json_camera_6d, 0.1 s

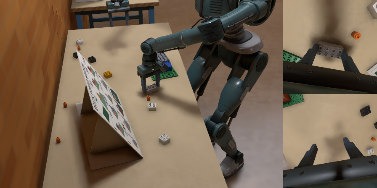R -115 -367 1931, 4 82 57, -96 18 -19, 71. L 44 -33 1703, 4 81 58, -84 35 -42, 62. Base. Camera 977, -4 -82 -58
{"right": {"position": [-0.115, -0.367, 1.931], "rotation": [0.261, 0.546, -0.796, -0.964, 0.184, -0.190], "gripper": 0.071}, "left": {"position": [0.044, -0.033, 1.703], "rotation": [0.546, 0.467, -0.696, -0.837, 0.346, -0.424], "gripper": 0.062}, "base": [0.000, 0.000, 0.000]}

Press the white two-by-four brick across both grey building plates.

{"right": {"position": [-0.115, -0.367, 1.931], "rotation": [0.261, 0.546, -0.796, -0.964, 0.184, -0.190], "gripper": 0.071}, "left": {"position": [0.044, -0.041, 1.697], "rotation": [0.546, 0.467, -0.695, -0.837, 0.346, -0.424], "gripper": 0.054}, "base": [0.000, 0.000, 0.000]}
